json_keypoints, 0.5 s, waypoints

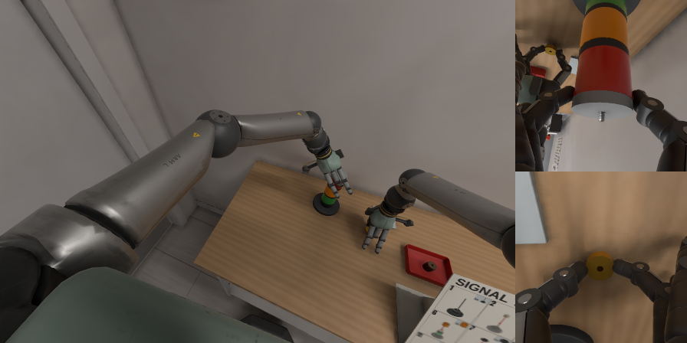R 620 -302 28, 0 0 -100, -100 0 0, 23, tips 0 -22 144, 23 84 143, 0 18 145, -23 81 144. L 704 -122 202, 16 -55 -82, 96 27 0, 52, tips 0 38 145, 23 -79 145, 0 -33 146, -23 -79 145. Base. Camera 133 23 777, 64 21 -74, 31 -95 0
{"right": {"points": [619.2, -301.6, 148.0, 641.2, -301.8, 28.1, 598.3, -301.8, 27.9], "thumb": [0.0, -22.1, 144.0], "index": [23.0, 84.5, 142.8], "middle": [0.0, 18.4, 145.5], "ring": [-23.0, 80.8, 144.3]}, "left": {"points": [685.3, -55.2, 299.9, 739.1, -112.1, 202.0, 669.2, -131.4, 201.6], "thumb": [0.0, 37.6, 144.7], "index": [23.0, -78.9, 144.7], "middle": [0.0, -32.6, 146.5], "ring": [-23.0, -78.9, 144.7]}, "base": [0.0, 0.0, 0.000]}

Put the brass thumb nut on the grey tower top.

{"right": {"points": [627.0, -286.4, 232.9, 640.2, -280.6, 113.0, 614.5, -292.0, 112.9], "thumb": [0.0, -5.0, 137.4], "index": [23.0, 88.6, 140.4], "middle": [0.0, -6.2, 134.1], "ring": [-23.0, 80.4, 144.5]}, "left": {"points": [684.8, -55.3, 299.5, 743.3, -110.8, 201.6, 664.0, -132.6, 201.1], "thumb": [0.0, 44.1, 144.7], "index": [23.0, -85.0, 142.7], "middle": [0.0, -39.0, 146.7], "ring": [-23.0, -85.0, 142.7]}, "base": [0.0, 0.1, 0.000]}
